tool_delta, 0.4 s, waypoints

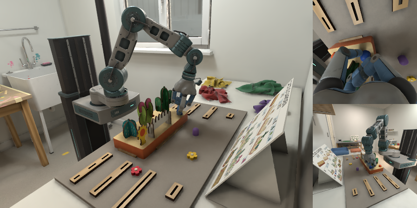R 87 399 855, -25 97 1, -9 -1 -100, 24, tips 0 -22 158, -23 0 96, 0 20 158, 17 0 125. Base. Camera 477, -2 39 92, 100 6 0

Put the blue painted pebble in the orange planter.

R501500502500500500485t500505498i499500503m500493497r503500496 B500500500
